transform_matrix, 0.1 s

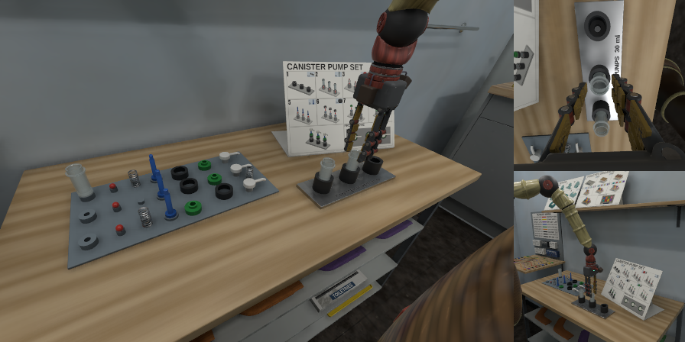R 570 -235 111, 0 0 -100, -98 -19 0, 44. Base. Camera 156 201 397, 76 -29 -57, -32 -95 6
matrix: 0.189 -0.982 -0.001 0.570 -0.982 -0.189 0.002 -0.235 -0.002 0.000 -1.000 0.111; gripper: 0.044
base: 0.000 0.000 0.000

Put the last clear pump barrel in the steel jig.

matrix: 0.189 -0.982 -0.001 0.570 -0.982 -0.189 0.002 -0.235 -0.002 0.001 -1.000 0.115
